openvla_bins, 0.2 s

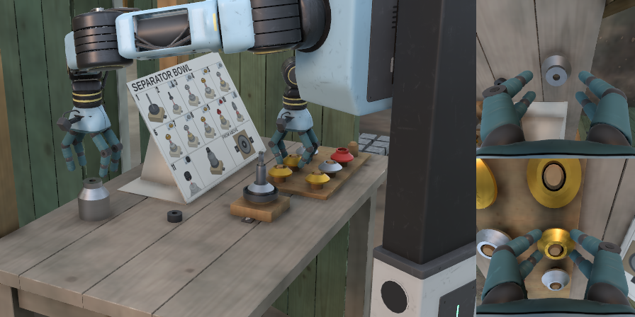R 138 2 1835, 0 94 33, -89 -15 43, 39, tips 19 -27 130, 19 28 131, -19 29 131, -19 -28 131. L -309 14 1572, 1 94 33, -89 -15 44, 66, tips 19 41 131, 19 -41 131, -19 -41 131, -19 41 131. Base. Camera 640, 0 -94 -33

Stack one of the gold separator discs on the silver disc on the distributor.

128 126 127 128 128 128 56 128 123 130 128 134 130 128 134 130 128 122 130 128 128 128 128 128 128 153 128 128 128 128 128 128 128 128 128 128 128 128 128 128 128
